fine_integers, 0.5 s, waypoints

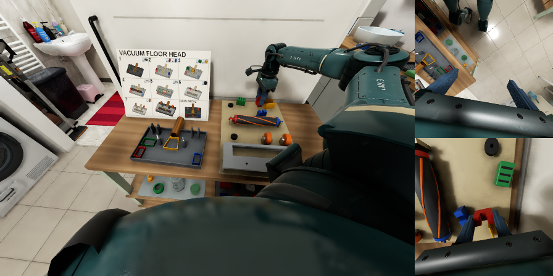R 439 -597 911, 1 0 -100, 87 -49 1, 39. L 364 203 1162, 0 0 -100, 0 100 0, 110. Base. Head -34 49. Camera 94 -44 1301, 55 -37 -75, -57 -82 0
43885,-59714,91133,27103,15800,107,3913,36366,20303,116215,11,-31410,5,11000,0,0,0,-6009,8469

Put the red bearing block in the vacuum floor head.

44785,-51456,95498,27350,15305,122,3017,36359,20315,116216,11,-31413,8,11000,-4,-12,-2,-5998,8468
